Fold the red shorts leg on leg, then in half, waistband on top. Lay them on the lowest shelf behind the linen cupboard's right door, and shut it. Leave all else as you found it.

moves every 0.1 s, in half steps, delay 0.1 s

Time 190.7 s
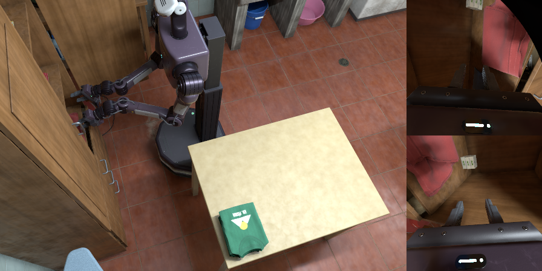C563 R335911523407536492464407497045e458886577 L349910475416547473545588514034e484884480

R501460502e496460497 L502460499e496460500
R500460500e496460497 L502460499e496460500
R502460499e496460497 L503460501e496460502
R503464501e496460497 L503466501e496460502
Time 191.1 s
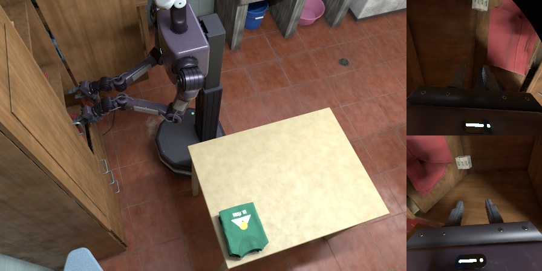C563 R334904523407536492464407497045e458879577 L349902475416547473545588514034e484877480

R503476501e496464497 L503476501e496462502
R503488501e496478497 L503488501e496478500
hold
hold
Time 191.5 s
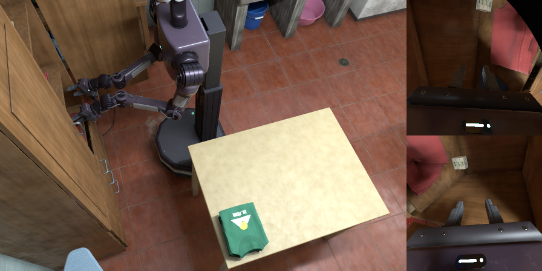C563 R335898523407536492464407497045e458872577 L349897475416547473545588514034e484870481

hold
hold
hold
B496499502
B486497509
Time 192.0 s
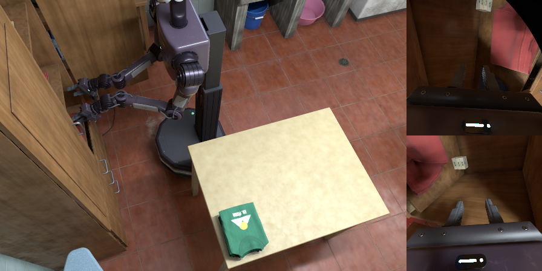C563 R335898523407536492464407497045e458872577 L349897475416547473545588514034e484870481

B472495517
L509492504 B460492525
B450490530
B444489534
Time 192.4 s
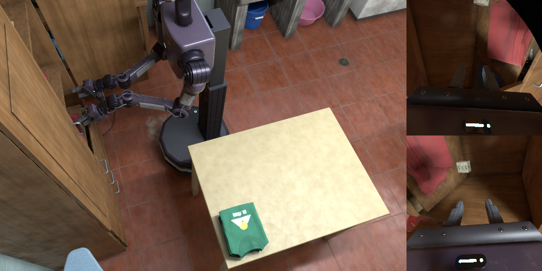C563 R345899521408537488464407495045e467872581 L361897473417547469544588516034e497871486

B441488536
B442488536
B447489533
B455490528
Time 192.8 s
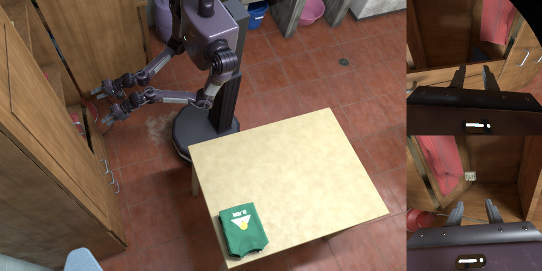C563 R373898518410536476465407491045e488872592 L396897473422547459542588521034e530870502

B465492522
B477495515
B490498507
hold
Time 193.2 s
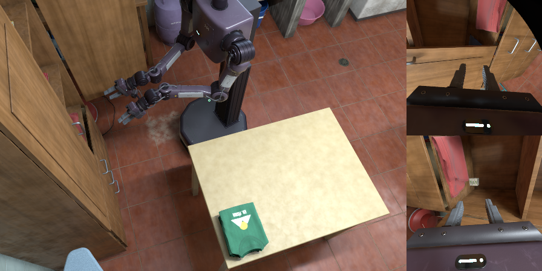C563 R386898518411536471466407489045e494872597 L411896474424547455540588524034e540870509

hold
hold
hold
hold
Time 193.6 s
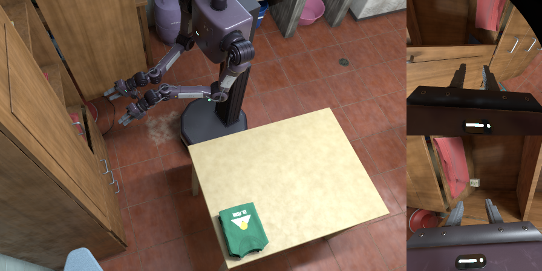C563 R385899517412537471465407489045e494872597 L410897473424547455540588524034e541870509

hold
hold
R499500498
hold
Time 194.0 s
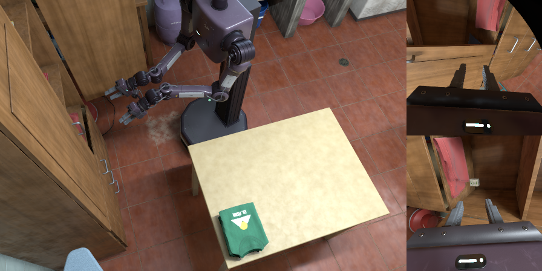C563 R386898517411536471465407489045e495872598 L411897474424547455540588524034e541870510

R504498503500500500497 L504498500
R522500511501498497497 L512496498
R537502519502494495500 L522494495
R547506525503494494500 L529494491
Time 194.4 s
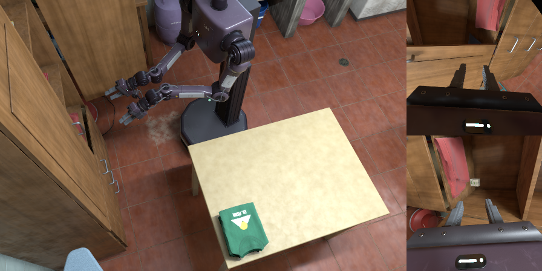C563 R388899518412537471465407488045e496872599 L412897473424547455540588524034e542871509

R548508527503494494500 L533494490
R549510529503492492495 L533494490
R550510531504492491492 L533496490
R551512532504492491500 L535496489502498499500
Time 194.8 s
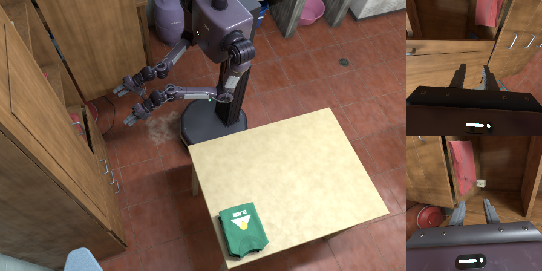C563 R398901524416543467460410484037e502873608 L419896471424547455540588524034e548872508

R553514533504492491497 L538494487
R552516536504492491500 L540492486
R552518536504490491496 L541494488499500498500
R553520540504492491500 L541494488
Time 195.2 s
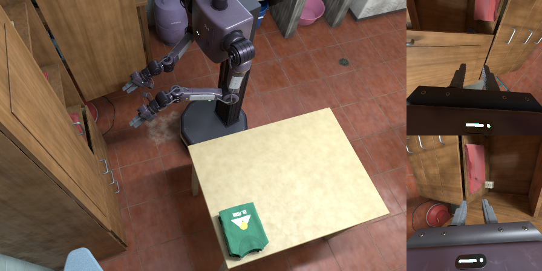C563 R410904531422550463455413478031e509872619 L427895468425548454540588525034e556873507

R551520541503492489495e533484546 L540494486
R550522544503494489500 L540494486
R552528548504498491496 L541494488
R550534548504500491500 L541494488
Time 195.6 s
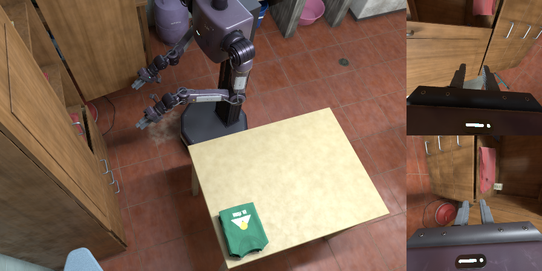C563 R422910541429558461449418472018e518867633 L436893465425548454541588525034e566873506

R549538551506500490495 L540494486502498499500
R548538554506498490500 L538494487e531496504
R545540556506498490496 L538494487e533494503
R541538558506500490500 L537494490e533494499
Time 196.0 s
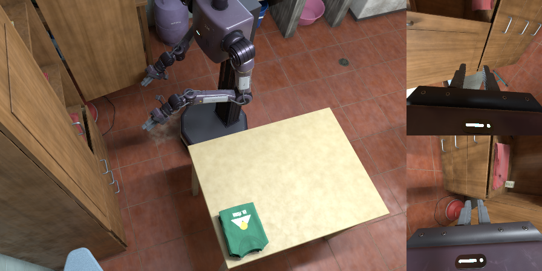C563 R432917551433564463444423469013e523862640 L444893462426549454541587526034e572872506

R542536559506500490500 L535494489e530494498
R539532563504500491500 L533496490
R534526566504500491500 L533494490
R531522569503500494500 L529494491
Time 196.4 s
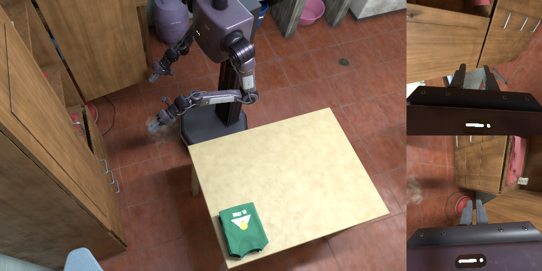C563 R440925565438570465439429466007e527855649 L452892460426549454541587526034e580870506

R532522574503500494493 L525496492
R527520578503500494500e510454542 L516496496499500498500
R519516580503500494500e507454539
R509512579503500494500
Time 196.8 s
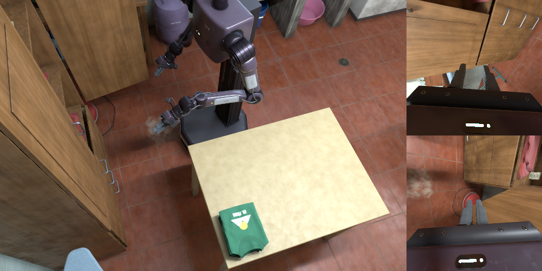C563 R447930581442574467435433464007e529845659 L457891458426549454542587526034e584869505

R498508575 L500500500
R487502574
R477496577499498503500
R473492575498498505500
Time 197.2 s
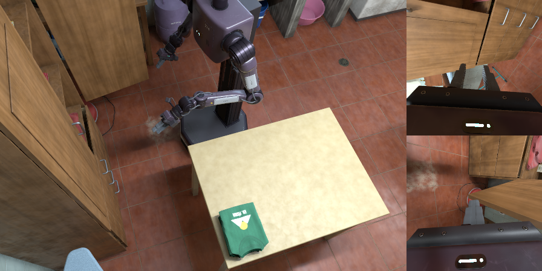C563 R446932600444576468434435463000e526834669 L457891458426549454542587525034e584869505

R473488570498498505500
R473484552495496507500
R474482532492492511500e496482509
R465476516491490514500e496492505
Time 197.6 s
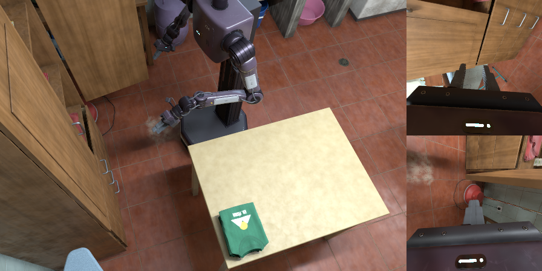C563 R440929613441572463438431463000e524827674 L457891458426549454542587525034e584869505

R457470504490490516500e486496507
R453466495490488516500e479502507
R452464489490488516500e479502507
R458466484489488514500
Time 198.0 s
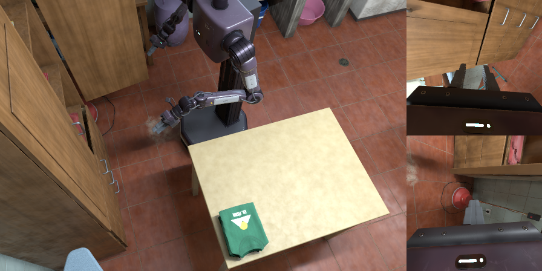C563 R430923614437562453450422463000e520827675 L457891458426549454542587525034e584869505

R464466478489488514500
R469468471489490513500
R471468466490490512500
R474468464492490511500
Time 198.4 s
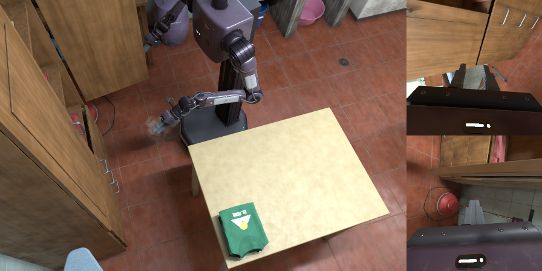C563 R421916608436551443461414467000e515829675 L457891458426549454542587525034e584869505

R479470464492490511500
R489480474495494507500
hold
hold
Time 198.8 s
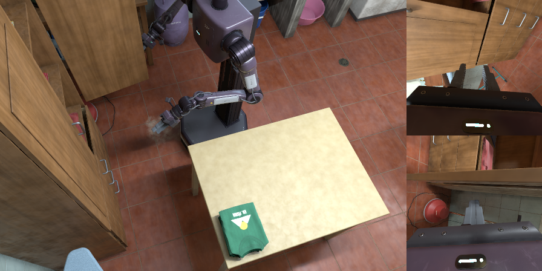C563 R417911602436545438468411468000e513831675 L456891458426549454542587525034e584869505

hold
hold
hold
L502500499
L503502496
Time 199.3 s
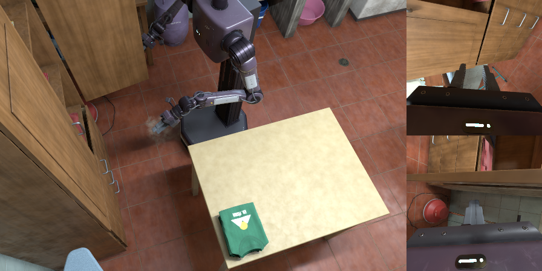C563 R417911602436545438468411469000e513831675 L457891458426549454542587525034e584869505

hold
hold
hold
R503498494498500501500
R505500488
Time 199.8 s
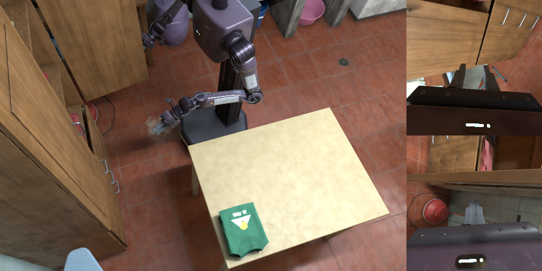C563 R417911602436545438468411469000e513831675 L457891458426549454542587525034e584869505

R507500487
R509496486500498500500
R511496483
R514498479
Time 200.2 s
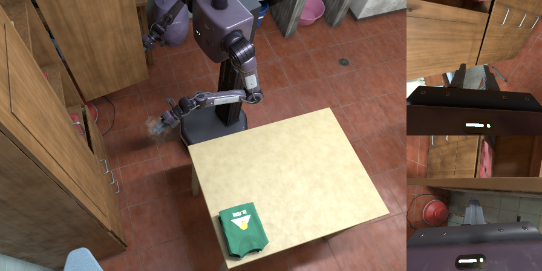C563 R418911599436544437468410469000e513832674 L457891458426549454542587525034e584869505

R515498477500498500500
R515498477
R516498474500498500500
R519496468498496501500
